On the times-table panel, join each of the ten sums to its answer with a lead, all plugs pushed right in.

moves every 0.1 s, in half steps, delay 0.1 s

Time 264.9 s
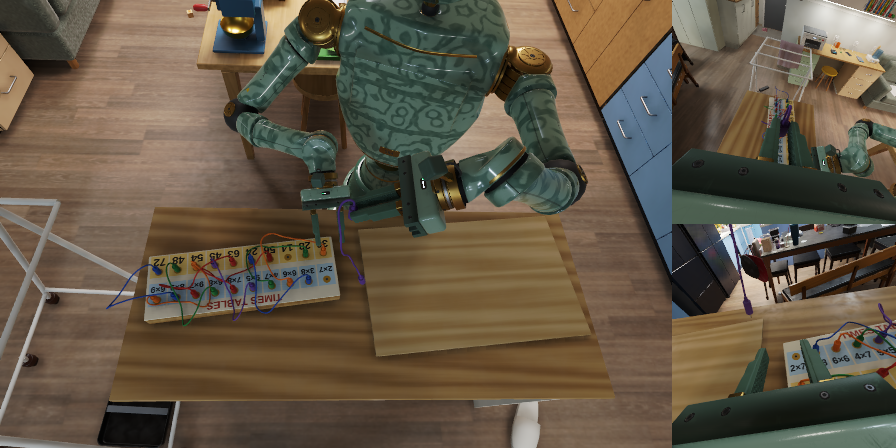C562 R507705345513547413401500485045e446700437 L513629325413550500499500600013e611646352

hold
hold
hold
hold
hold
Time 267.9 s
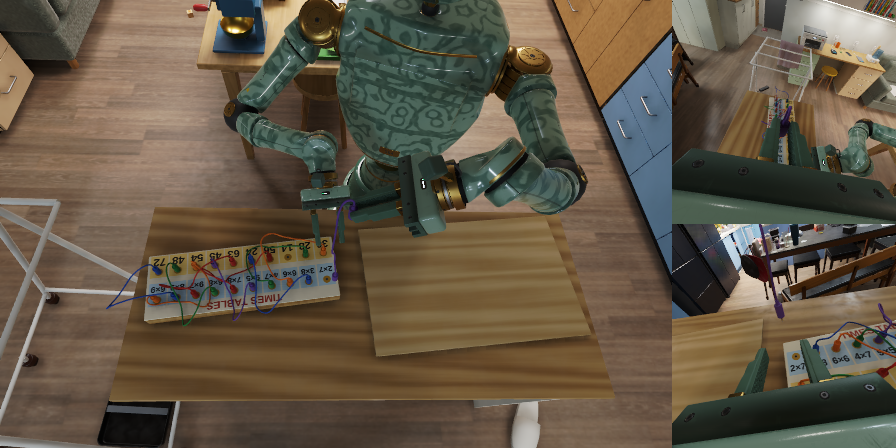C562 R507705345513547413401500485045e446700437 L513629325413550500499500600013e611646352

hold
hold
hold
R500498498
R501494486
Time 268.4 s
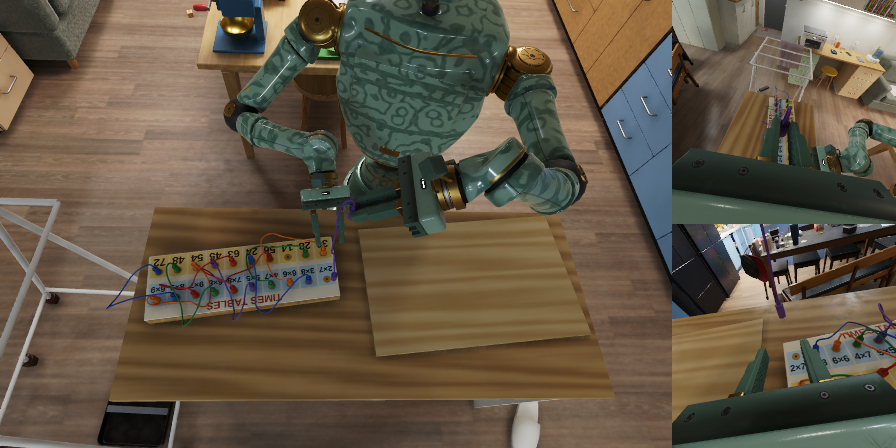C562 R507705345513547413401500485045e446700437 L513629325413550500499500600013e611646352

R503488471
R506482452
R507480436
R508490431
R509502437
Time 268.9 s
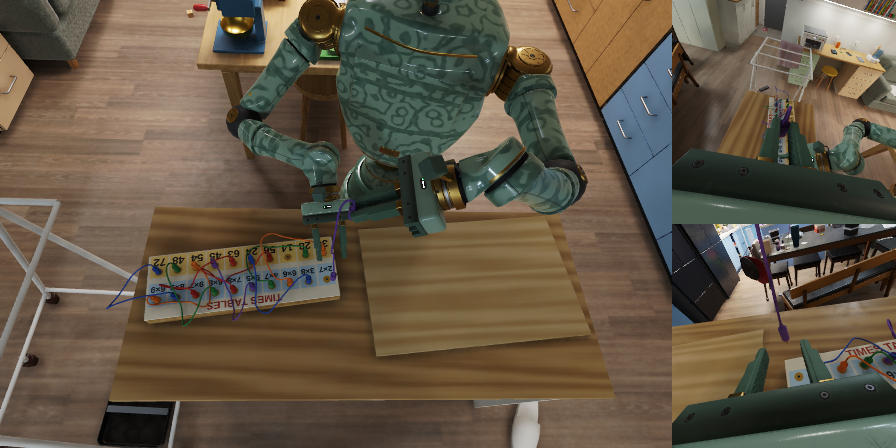C562 R508701331513548413401500485045e451696426 L513629325413550500499500600013e611646352

R508510452500500502500
R505512469500500502460
R503506485500500500460
R502502498500500500467
hold
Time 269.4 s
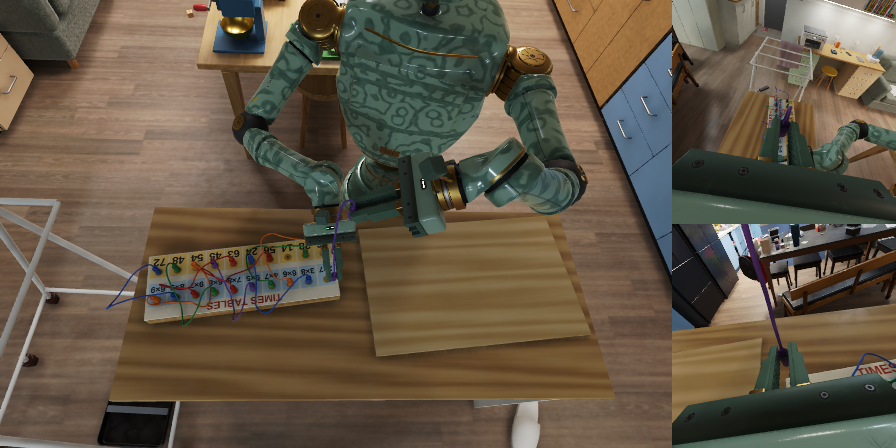C562 R510703323513548413401500485013e455695422 L513629325413550500500500600013e611646352

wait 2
R496498503 L500502502
R486498511 L498516498
R469498522 L494532491
R450498536 L491552485
R431496547498500498500 L489572482
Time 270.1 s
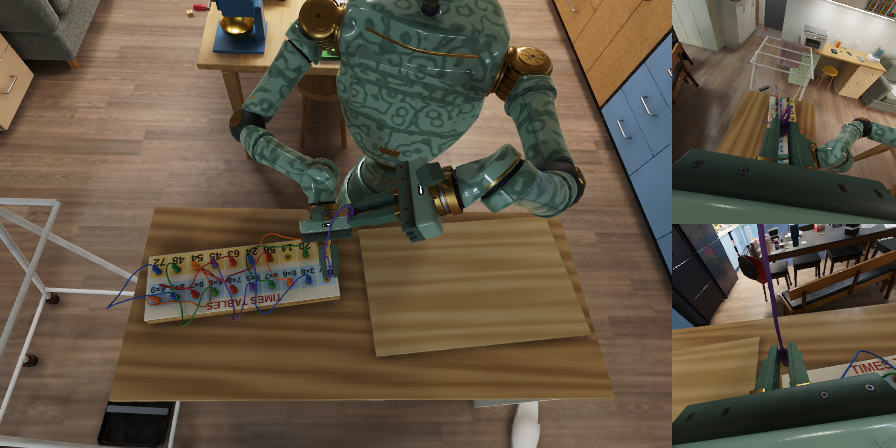C562 R505703326513548413401499485013e449694427 L512635324413550500500500600013e611651352

R417498558e437488580 L486592476
R410504563 L482608471
R421528555 L480618467
R439556544 L480622467
R468570524 L480620467500498498500e478562514
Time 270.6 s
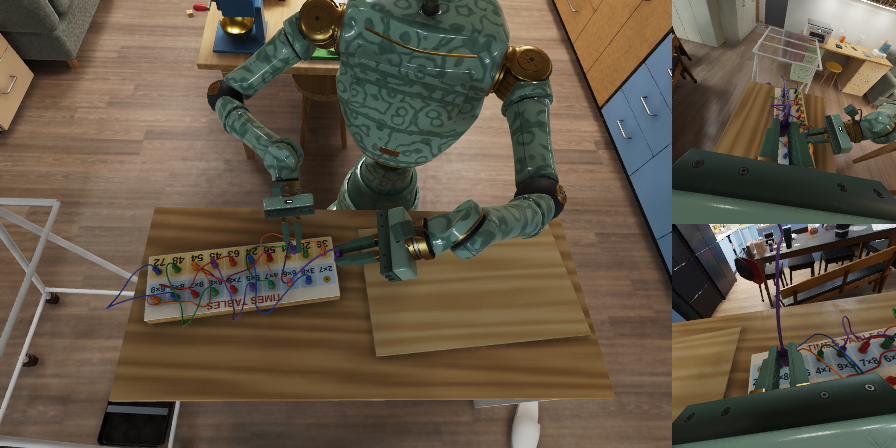C562 R483707341513547413401500485013e434691450 L507663316413550500500500600013e609667353

R489570508 L482612469
R500556500 L485596474
R502538500 L490580477
R500518502 L493556485
L494536491
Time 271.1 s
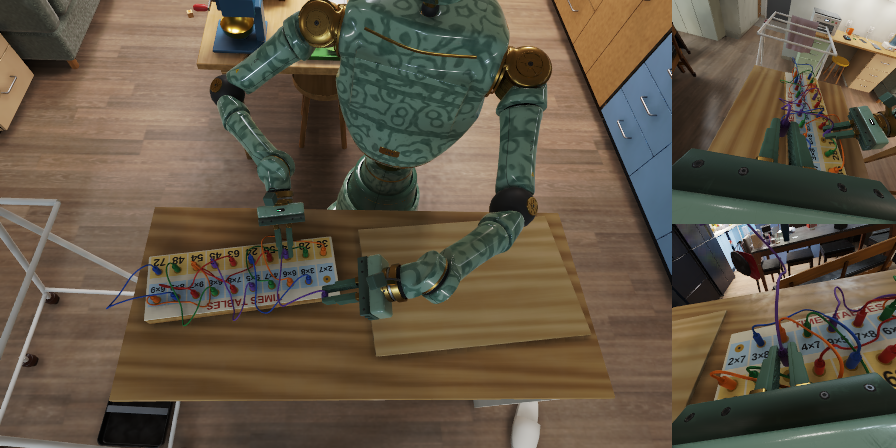C562 R480722343513547413401500485013e436696453 L503690309414550500499500600013e603678356

L497520494
hold
hold
hold
R500504500496500499500
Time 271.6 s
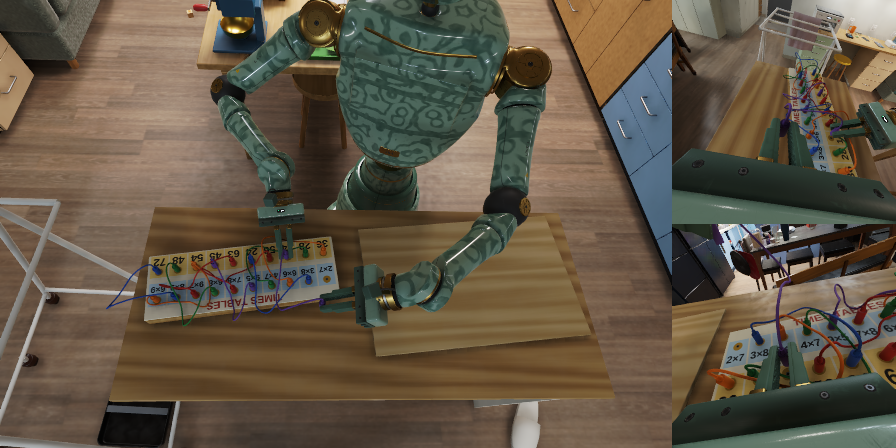C562 R480722343513547413401500485013e436696453 L502694308414550499499500600013e602678357

R502510502
R504508509
R505502517498500500500
R504500522
R506498523
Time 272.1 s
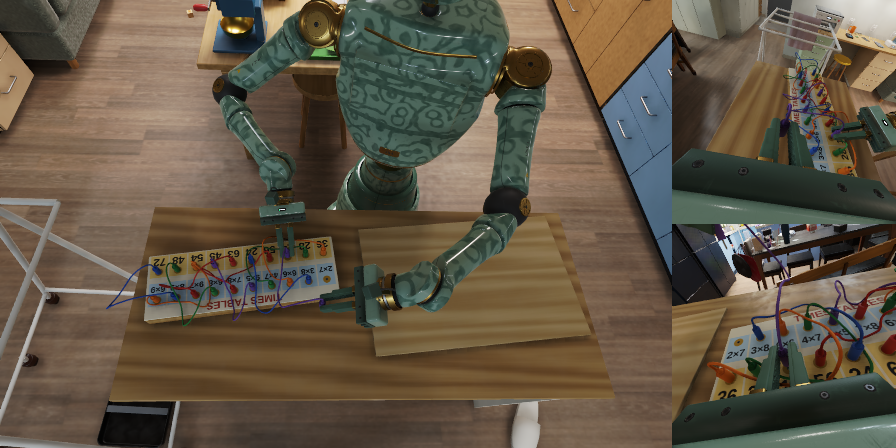C562 R481724346513545412401500485013e437697457 L502694308414550499499500600013e602678357

R506500521
R505498517
R500496502
R498496488
R496498480
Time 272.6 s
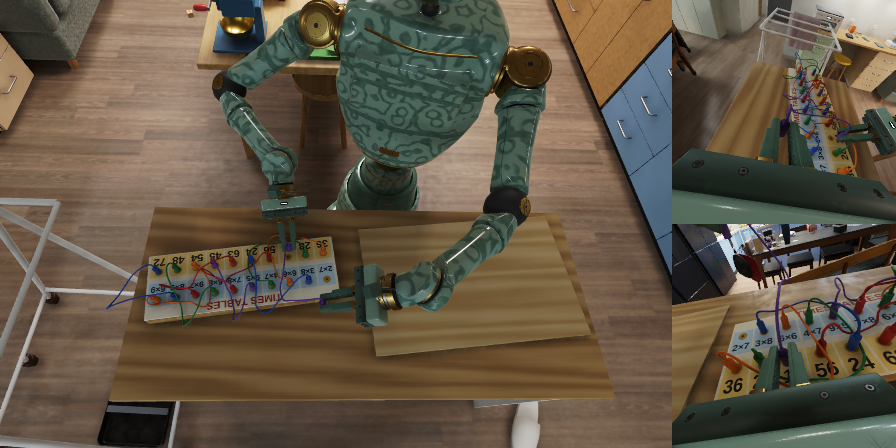C562 R482724348513545412401500485013e436697458 L502694308414550499499500600013e602678357

R494498481
hold
hold
R502498500
hold
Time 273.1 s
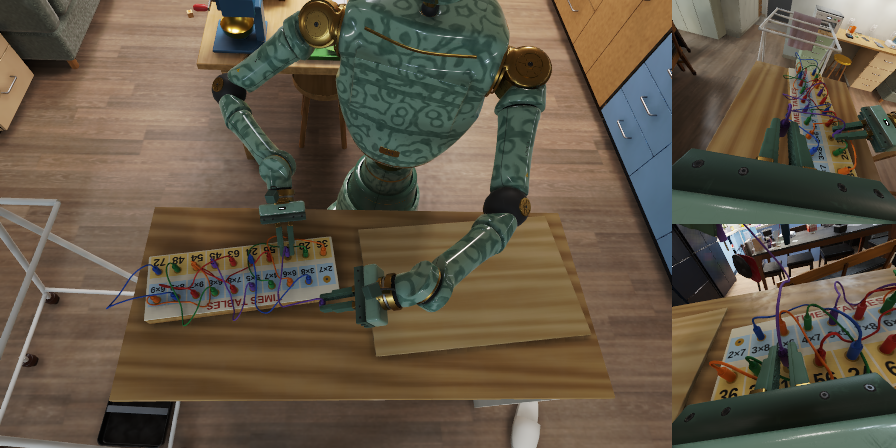C562 R481724345513545412401500485013e436697456 L502694308414550499499500600013e602678357

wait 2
R500498502
R498500502502500498500
R500504502
R500508502
R500512502
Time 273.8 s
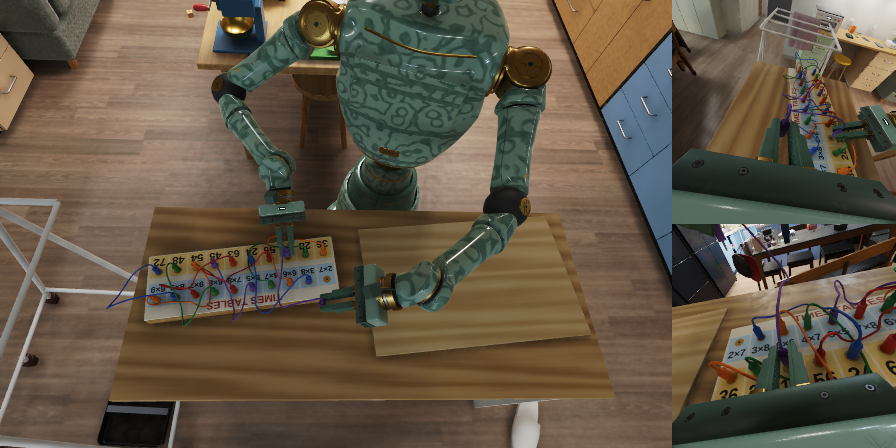C562 R481724345514545412401501485013e436697456 L502694308414550499499500600013e602678357

R500512502
R500512502
R500514502
R500518502
R502518502
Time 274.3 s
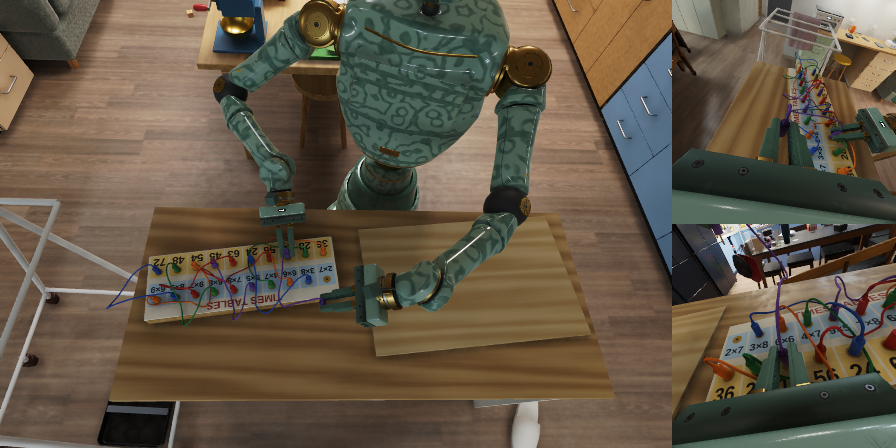C562 R481726345514544411401501485013e437698457 L502694308414550499499500600013e602678357

R502520502
R500524502
R500528502
R502530500
R502530502
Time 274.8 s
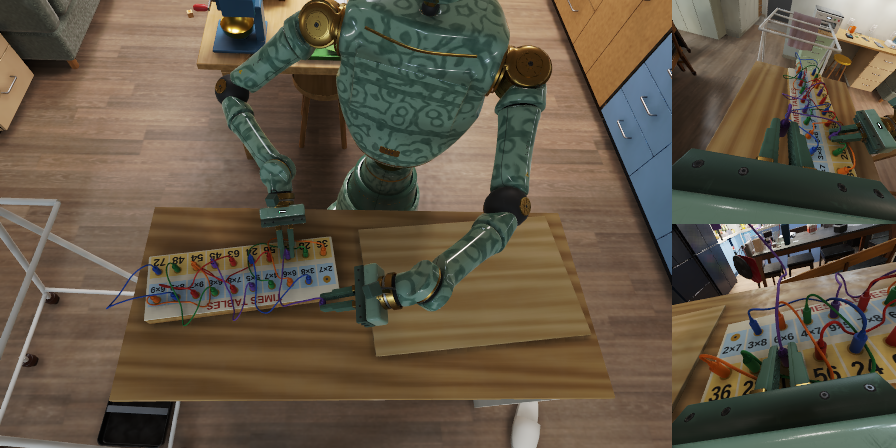C562 R481728345514543411401501485013e438699457 L502694308414550499499500600013e602678357

R502532502
hold
R500530502508500501500
hold
hold
R502516502
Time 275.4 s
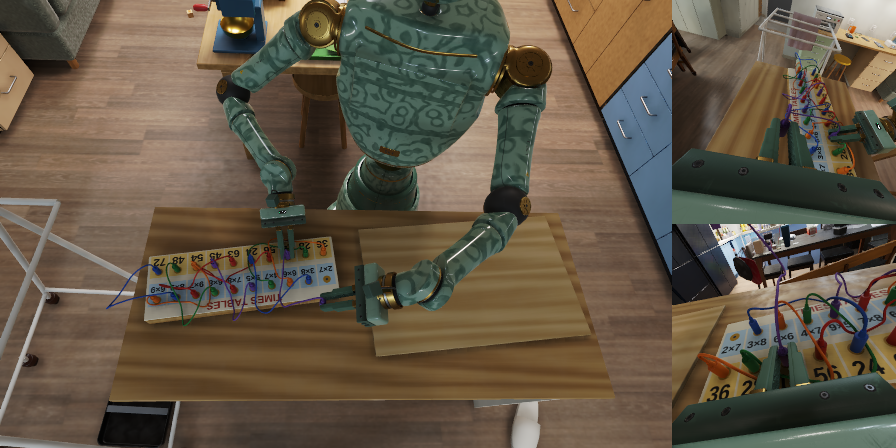C562 R481728345513543410401500485012e438700457 L502694308414550499499500600013e602678357

R502504502508500501513
R502502502
hold
hold
R499496504 L500502502
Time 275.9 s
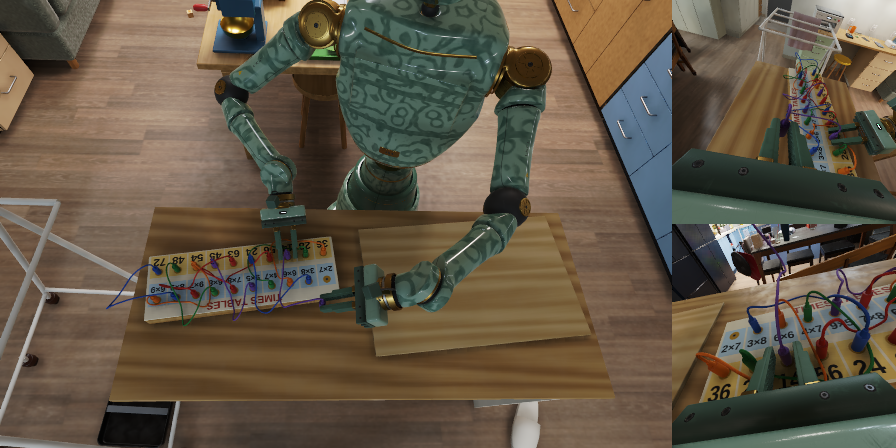C562 R481729345513546412401501485025e438699456 L502694308414550499499500600013e602678357

R497486515 L497516496
R495474529e488488524 L495534493
R494454546506500501500 L492556489
R492432556514500501500 L492574491
R490414559521500504500 L499582518500500502500
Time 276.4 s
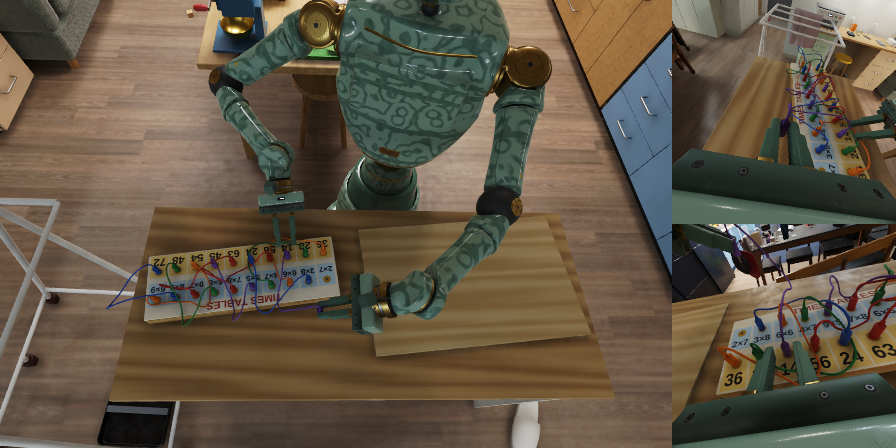C562 R480719355513550414401501486025e432691462 L500706306413550500499500600013e597681359

R491404563527500505500 L507582550
R496408558529500505500 L516558578
R497420549525500504500 L521532594e570564530
R497440537519500503500 L518522590
R496460525513500502500 L512518575
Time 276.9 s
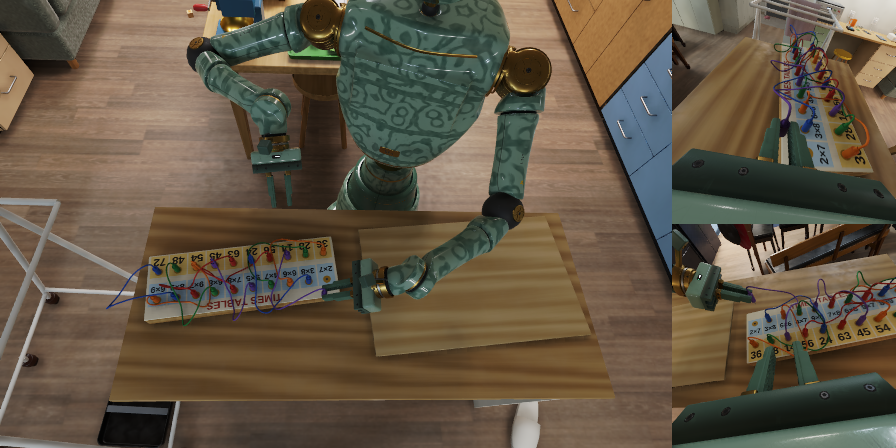C562 R478696369511568428401500486025e424672462 L504720326413549499499500600013e612698366

R498480511506500501500 L503514550
L498512533
L499508516
hold
L500498502
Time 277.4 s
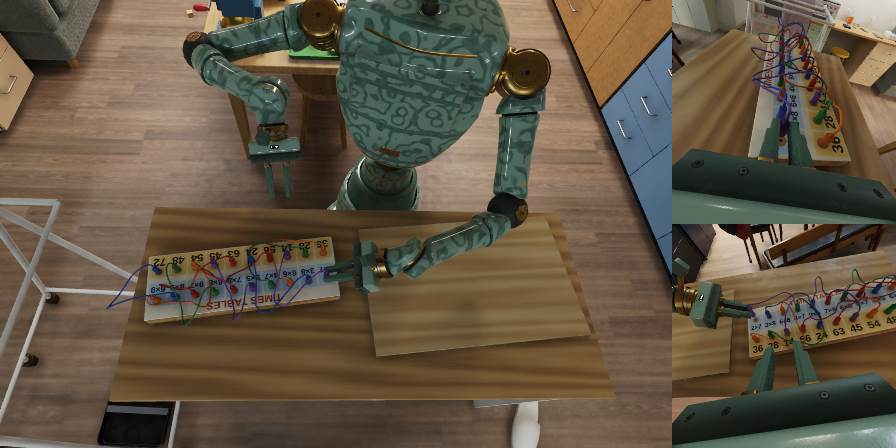C562 R478694370510570430401500486025e424670461 L505723334413549499499500600013e616702369

hold
hold
L503502504
L503504506500500502500
L503506504
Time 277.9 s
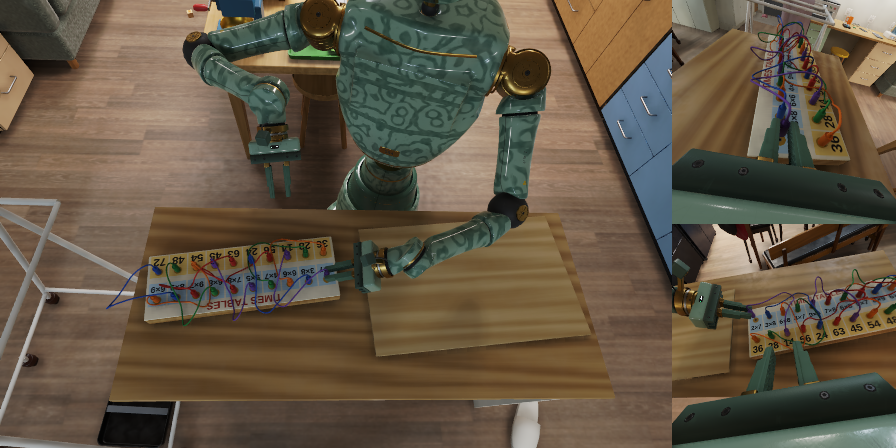C562 R478694370510570430401500486025e424670461 L505723334413549499499500600013e616702369

L502508502
L500510500
L500510500
L500510502
L500512502
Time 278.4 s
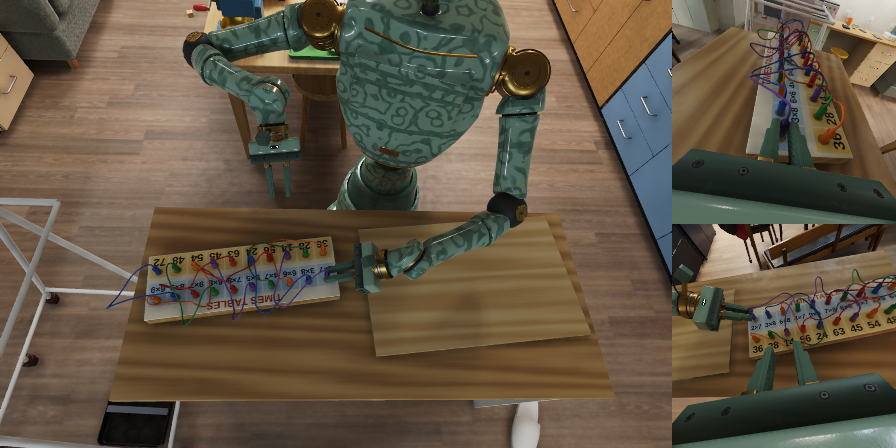C562 R478694370510570430401500486025e424670461 L505726334413549499499500600013e616703370

L500514500
L500514500
L500514502
L500518500
L500520500
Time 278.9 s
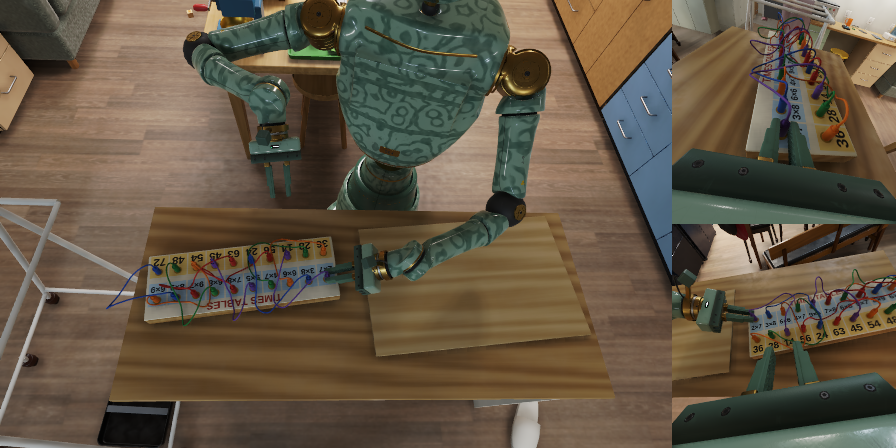C562 R478694370510570430401500486025e424670461 L505728334412548499499500600013e616704371

L500520500
L500522500
L500528502
L500530502501500496500
hold
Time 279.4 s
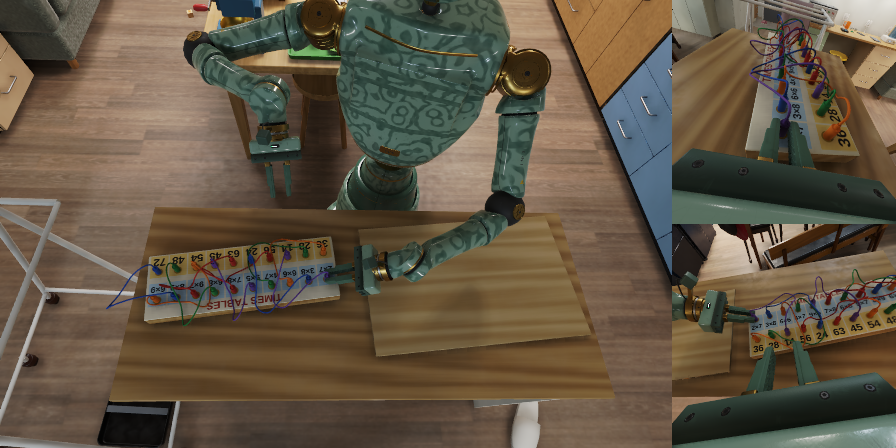C562 R478694371510570430401500486025e424670461 L505729334411545499499500600013e616705372

hold
L500514502
L500504502501500492512
L500500502
L500496500
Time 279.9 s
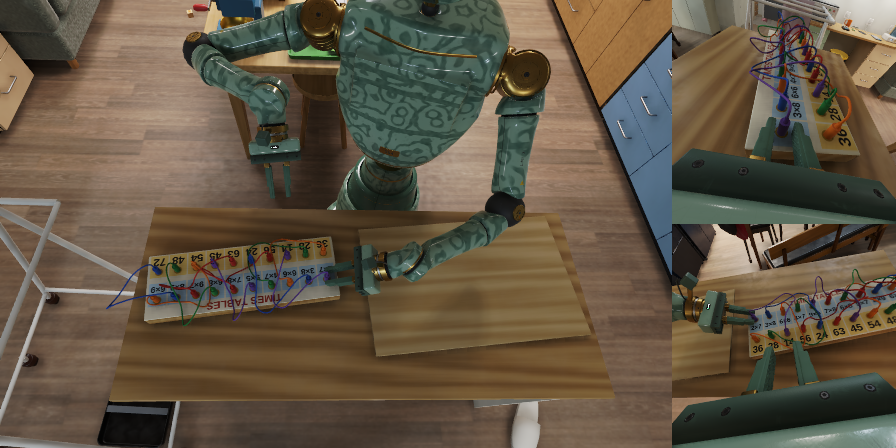C562 R478694370510570430401500486025e424670461 L505729334412548499499500600025e616705371

hold
L504496501500500500520
L516488499
L529472501500500498500
L543448502501500492500
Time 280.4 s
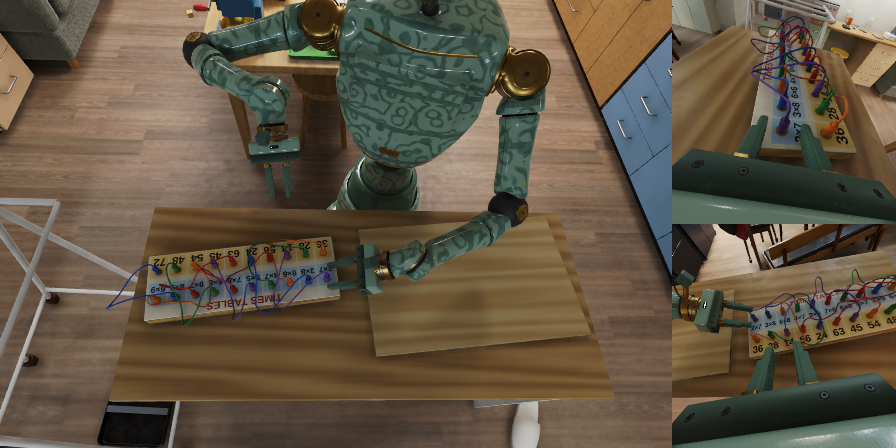C562 R478694370510570430401500486025e424670461 L508726334413549499499500600045e619704371

L552428505500502488500
L556410506501502482500
L558398506502500477500
L560392507501500473500e530420462
L558394508501502473500
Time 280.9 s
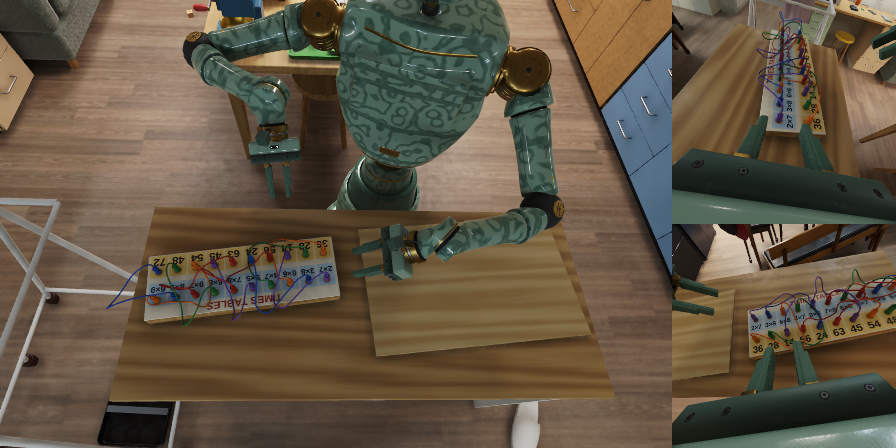C562 R478694370510570430401500486025e424670461 L524701336423564499499500600045e631687361

L552402507500502476500
L544416506500500480500
L534436506501500484500
L523456504500502488500
L511478502
